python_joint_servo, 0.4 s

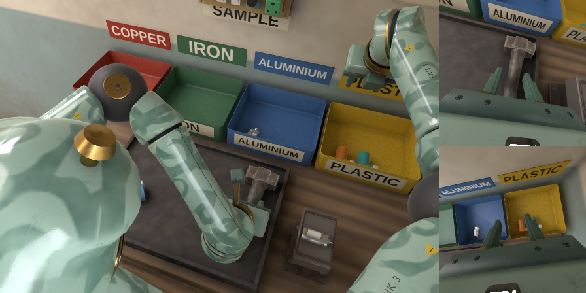R joints 120 25 -101 54 -109 82 -3, 736 -218 253, 50 7 -86, 16 -99 1, 48. L joints 119 -16 -119 105 -151 100 104, 458 -78 60, 73 8 -68, 11 -99 0, 45. Torso joints 263. Base. Camera 86 -189 711, 58 29 -76, 45 -89 0
right.servo_j([2.099, 0.428, -1.765, 0.942, -1.896, 1.435, -0.055])
right.gripper.move(0.048)
left.servo_j([2.074, -0.274, -2.081, 1.840, -2.635, 1.753, 1.815])
left.gripper.move(0.045)
torso.move(0.263)
base.move(0.000, 0.000, 0.000)

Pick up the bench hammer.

left.servo_j([2.114, -0.285, -2.056, 1.872, -2.624, 1.789, 1.819])
